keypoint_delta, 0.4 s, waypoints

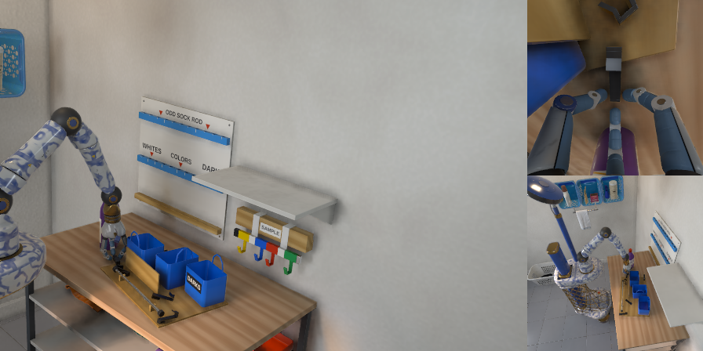R -477 943 1809, 4 100 8, -100 4 7, 27, tips 0 -22 146, 18 11 146, -19 11 147. Base. Camera 1759, 3 30 95, 99 -11 0

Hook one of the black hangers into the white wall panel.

R500501500489500501512499499t500506500i496497500m505497500 B500500500
